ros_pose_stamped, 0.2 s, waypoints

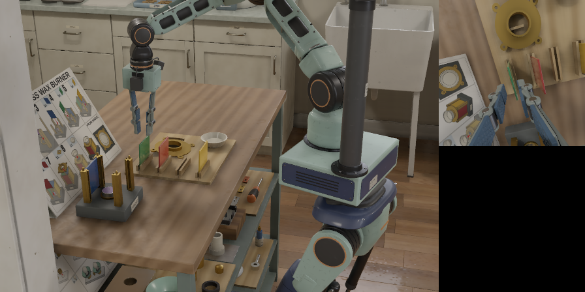R 544 168 132, 3 1 -100, -95 -32 -4, 24. Base. Camera -626 1505 882, 51 -75 -42, -83 -56 -1
pose: {position: {x: 0.5440, y: 0.1678, z: 0.1325}, orientation: {x: -0.811, y: 0.585, z: -0.010, w: 0.015}}
gripper: {position: 0.0240}
base: {forward: 0.0000, left: 0.0000, turn_left: 0.000}

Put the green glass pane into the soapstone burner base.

pose: {position: {x: 0.5440, y: 0.1678, z: 0.1280}, orientation: {x: -0.811, y: 0.585, z: -0.010, w: 0.016}}
base: {forward: -0.0001, left: -0.0002, turn_left: 0.000}
